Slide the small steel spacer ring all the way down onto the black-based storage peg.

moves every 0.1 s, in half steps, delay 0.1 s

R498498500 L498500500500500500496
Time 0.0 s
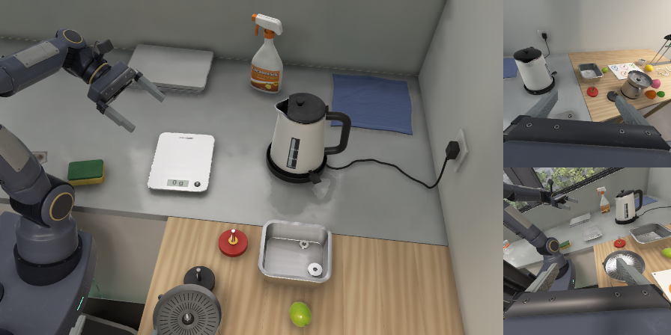C550 R448699331499538592596525490110e372658281 L444696456579546459455498411110e371646411

L512504493500500502500
L531514482502498506489
L555526471505498510500
L570534462507496514490
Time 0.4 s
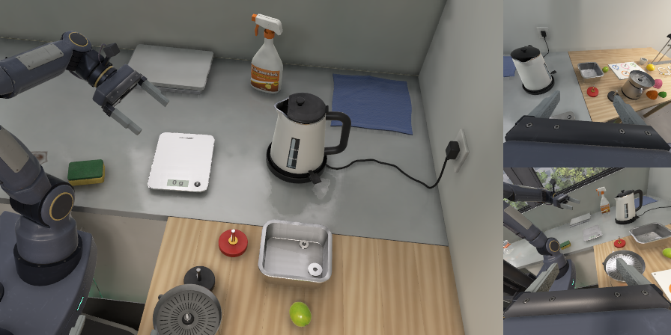C550 R448699330499538592596525490110e372658281 L450699453577550460455497411099e370647410

L580538458507496516500
L584542454507494516493e513498509
L586542453507494516500e521496517
L586544455509494516493e528494529
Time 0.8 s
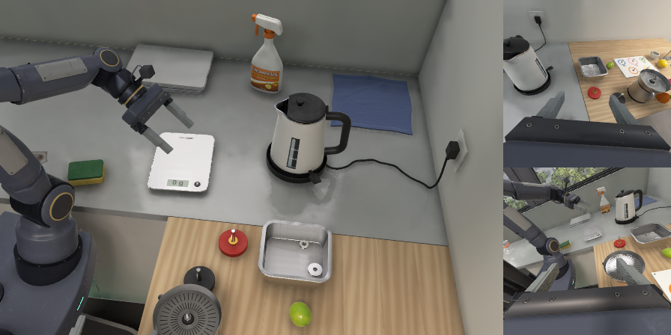C550 R448699330499538592596525490110e372658281 L468708443572560465459497409085e373646412

L586544455509496516500e532494540
L586546455507496516493e543496552
R498500502 L582544458507494516500
L580546458507494516500e554504579
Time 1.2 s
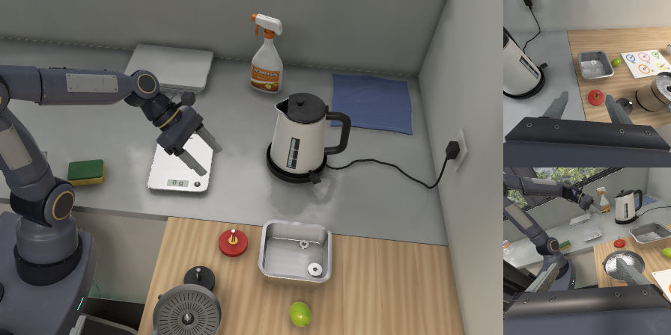C550 R448699330499538592596525490110e372658281 L486717434565570471462497408071e381645423

L566536464507496512493e547510588
L543520478504498506500e532512572
L523510489502498504500e521512553
L514512491502498506500e517516557
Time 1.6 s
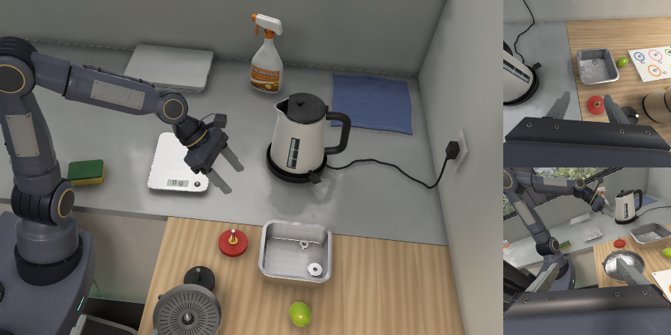C550 R448699331499538592596525490110e372658281 L496723428561575474463498407064e388647435

L516510491e516522573
L518500495500498500500e512524571
L516500497500498500500e515522559
L517508485502500502500e527522549
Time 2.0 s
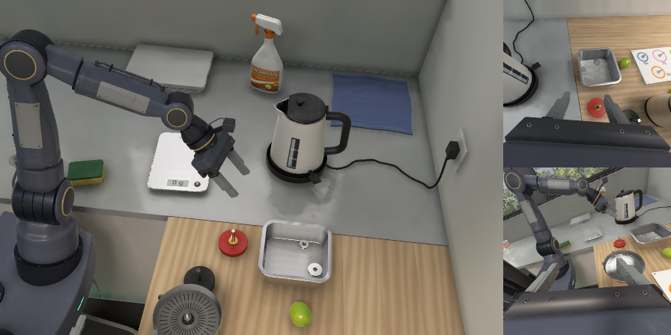C550 R448699331499538592596525490110e372658281 L499724426560576475464497407064e392652450

L517514487502500504500
L518512491502498504493
L519512489502498504500e535514516
L525514487502498504500e540508498
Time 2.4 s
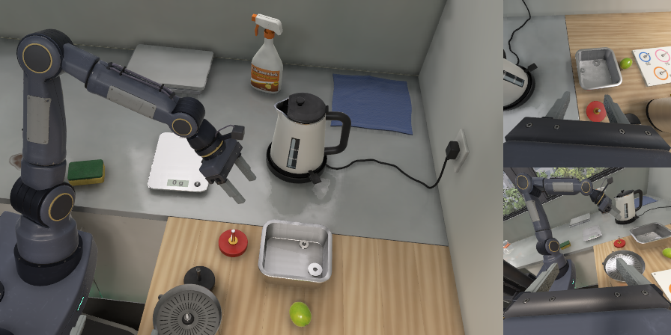C550 R448699331499538592596525490110e372658281 L503727424558578477465498406064e397655456

L527516483502498506500e543502484
L527514483502498506500e541500476
L527514483502500504500e541498472
L531518482504498506492e544500468
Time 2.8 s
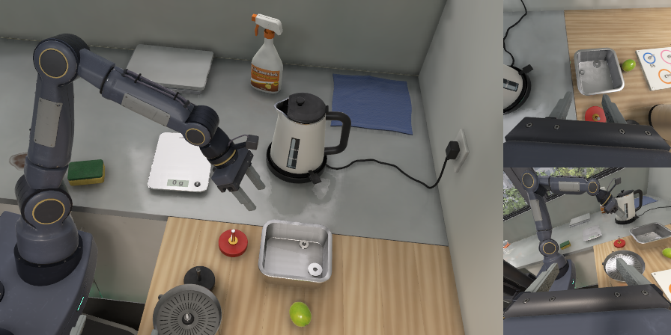C550 R448699331499538592596525490110e372658281 L510731421555581478466498406057e407656453

L541524478504498508500e560504459
L551530471505498510500e569510450
L558532467507498510494e577516442
L562536465507496512500e583524438
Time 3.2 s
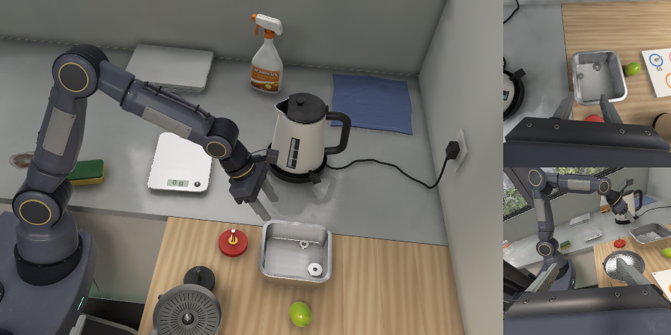C550 R448699331499538592596525490110e372658281 L520737415549585482468499405043e420658443

L560536465507496512497e579530438
L552534469505496510500e569532446
L541524478504498506500e552528457
R496498500 L527514487502498504500
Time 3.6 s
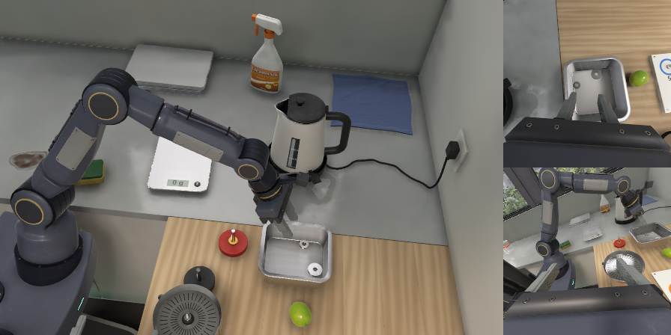C550 R448699331499538592596525490110e372657281 L532744409543589486470500405040e434664432

L516510491
L506506496
L500502500500500500497e505502488
L498500502500500500497e503500490
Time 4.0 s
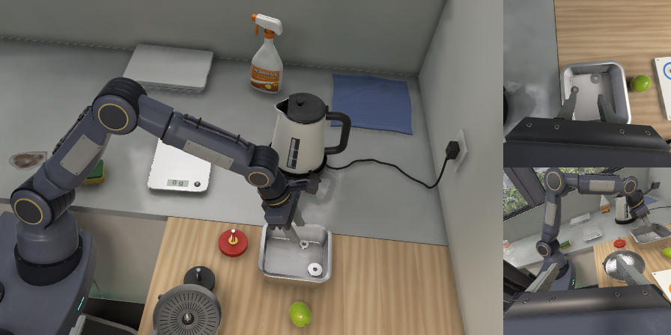C550 R448699331499538592596525490110e372657281 L534745408542590487471500404040e437665429

L498498500
L498498500500500500497
L498498500500500500497
hold
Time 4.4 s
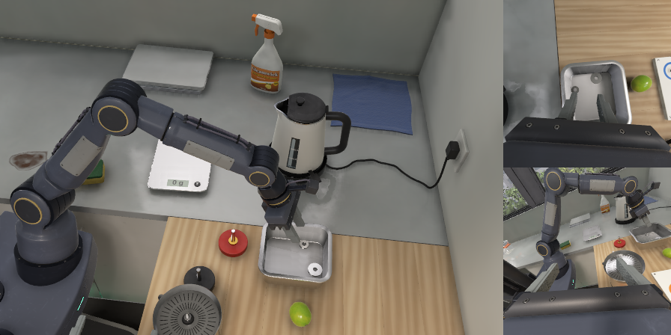C550 R448699331499538592596525490110e372657281 L534745408542590487471500404037e437665429

hold
hold
hold
L496496500
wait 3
L510530505e519516487
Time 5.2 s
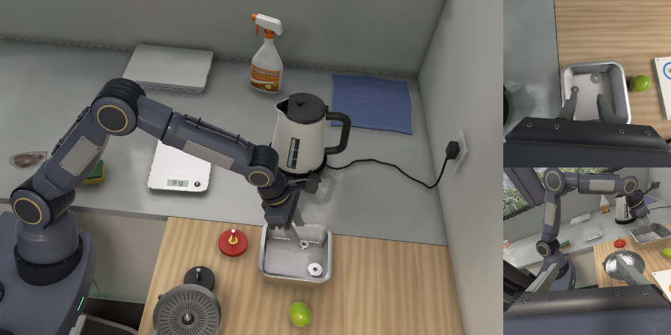C550 R448699331499538592596525490110e372657281 L534745408542590487471500404037e437665429

L522562509e537530474
L532584506e548542461
L534580502e548546465
L526564499e541542478
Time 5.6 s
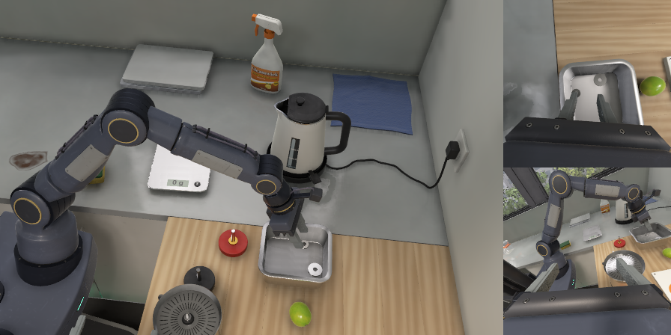C550 R448699331499538592596525490110e372657281 L538756409542590487471500404037e442670424

L520546499e530534490
L510530499
L504520498
L498512496
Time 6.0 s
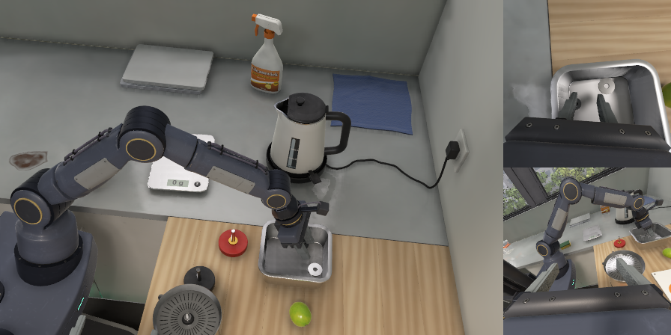C550 R448699331499538592596525490110e372657281 L543767408542590487471500404037e449677421

L496506494e503504482
L491502484e499498474
L487500473e496496468
L484500465e494494466
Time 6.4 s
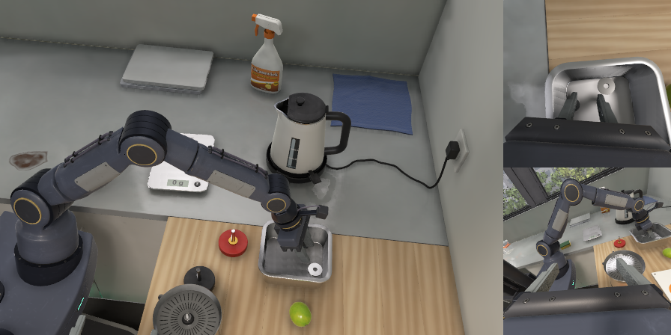C550 R448699331499538592596525490110e372657281 L542768406542590487471500404037e449677417

L486500469e494496470
L489492479e495496480
L493486490500498500500e496494492
L498478508e494492506
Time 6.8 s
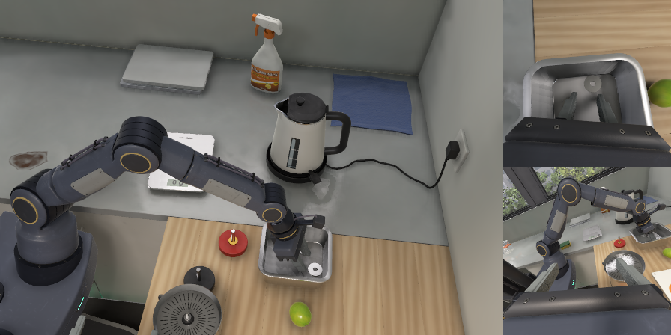C550 R448699330499538592596525490110e372658281 L540768400542590487471500404037e447675413

L499478522500500500500
L500486536
L498494538
L497502528
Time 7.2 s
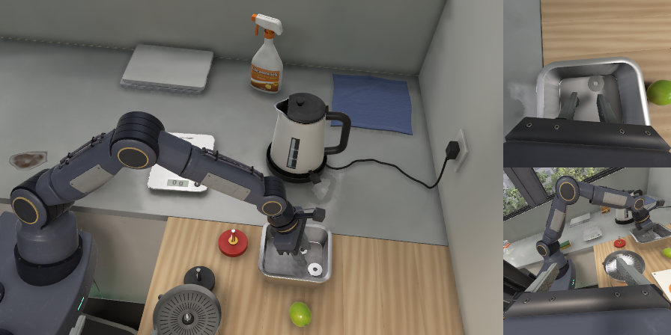C550 R448699331499538592596525490110e372657281 L540765405542590488471500404037e446674417

L499504514
L498506502
L498504500
L498502500
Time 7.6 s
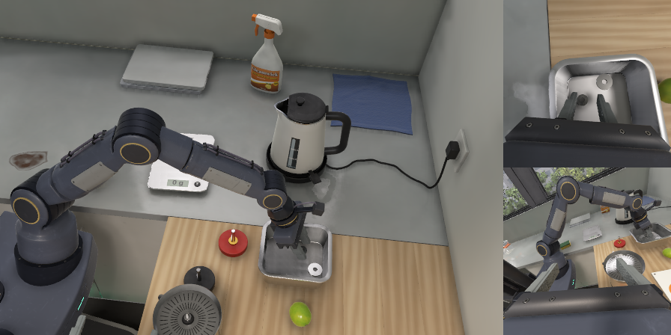C550 R448699331499538592596525490110e372657281 L540766408542590487471500404037e447674418

hold
hold
hold
L498506506500484500500
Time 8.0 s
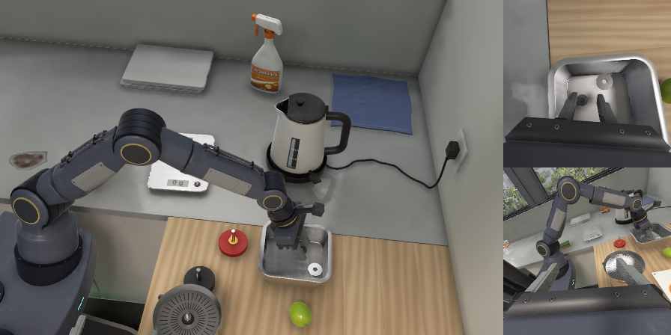C550 R448699331499538592596525490110e372657281 L540766408542590487471500404037e447675418

L499512512500470500500e502506456
L500512508500476500500e504508454
L502508502e505510472
L502506502e505510486
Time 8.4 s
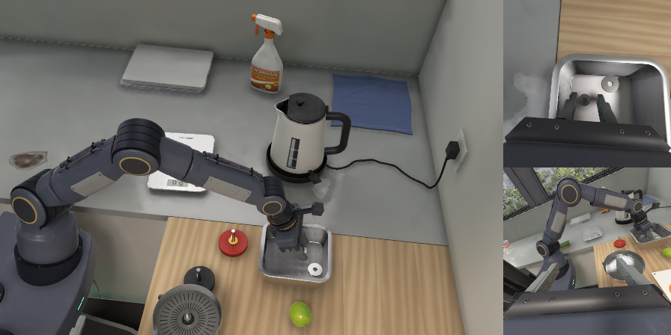C550 R448699330499538592596525490110e372657281 L540769409543590493485500401037e448676411

Le503506490
L498500500
L498500500
hold
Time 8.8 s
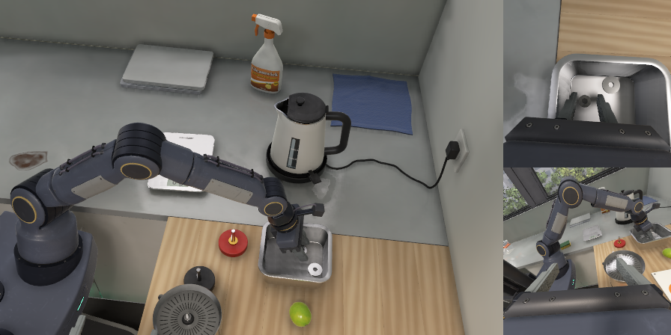C550 R448699331499538592596525490110e372657281 L541769409543590493485500401037e448676409

L498498502500500500463
hold
L498498500
hold
hold
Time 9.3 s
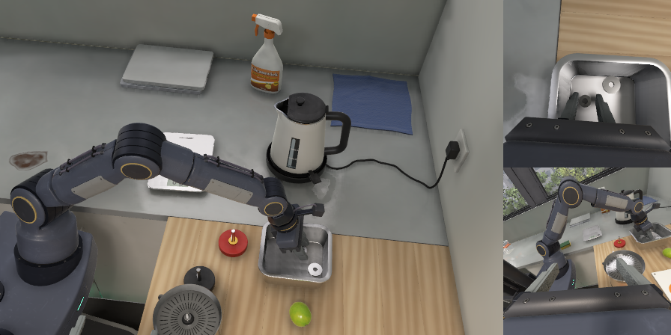C550 R448699331499538592596525490110e372657281 L541769409543590493485500401023e448676409

hold
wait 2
L494468502e489490489
L492436502e475476483
L488406499500500498500e463464490
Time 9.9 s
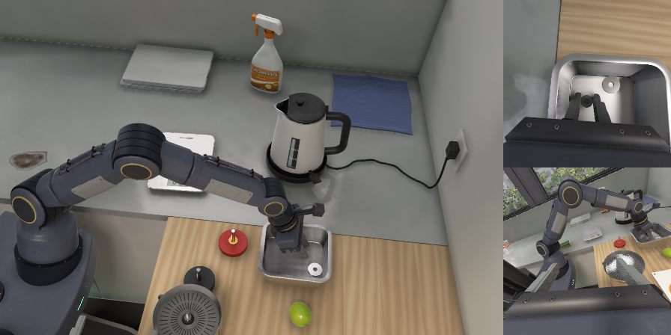C550 R448699331499538592596525490110e372657281 L540766409543590493485500401023e445674408

L480398497e458458498
L455402490500504500500
L429422482500508500500
L406456471500512500500
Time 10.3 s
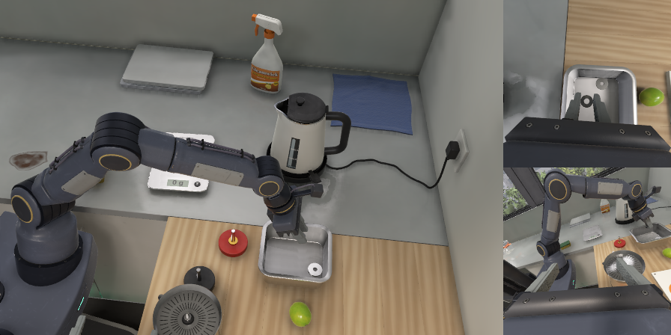C550 R448699331499538592596525491110e372658281 L534747408544590492483500401023e433663409

L394482466500514502500
L390496464500516502500e420454504
L388498464502518500500e420460498
L388500462500518500500e418466502
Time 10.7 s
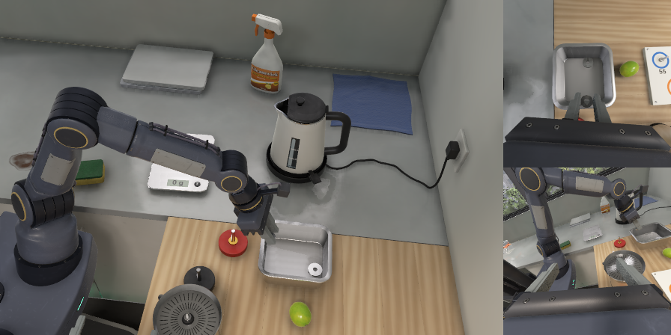C550 R448699331499538592596525491110e372657281 L513743401543590488473500404023e416652410

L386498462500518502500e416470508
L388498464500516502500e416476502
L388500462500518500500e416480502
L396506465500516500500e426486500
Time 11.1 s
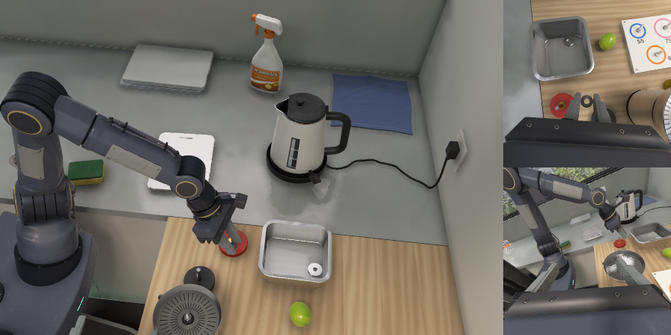C550 R448699331499538592596525491110e372658281 L490743393541590483461500408023e398647412

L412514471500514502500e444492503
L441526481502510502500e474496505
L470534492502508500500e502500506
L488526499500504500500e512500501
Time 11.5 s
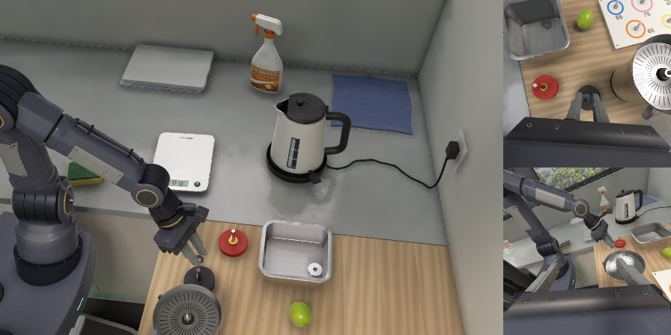C550 R448699330499538593596525491110e372658281 L475746388539590480453501412001e392646413

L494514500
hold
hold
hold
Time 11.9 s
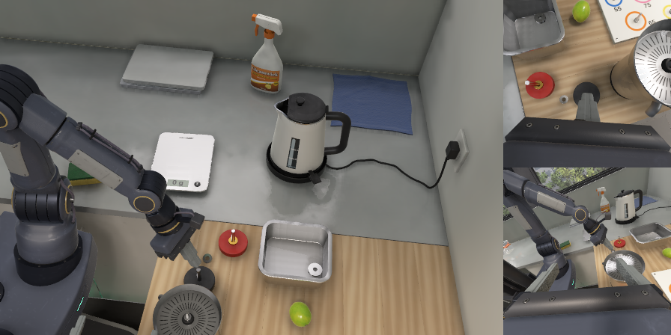C550 R448699330499538592596525490110e372658281 L474749388539590480452501412000e393646413

L497502528500492502514
L495506556502482504533
L496516578502474506500
L502528578502472506500
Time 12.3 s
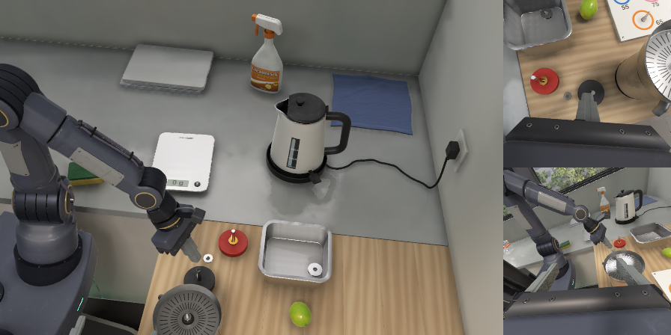C550 R448699330499538592596525490110e372658281 L473750395538591483459500409000e392646413

L513546557500480506500
L519556527
L518552507
L514540499
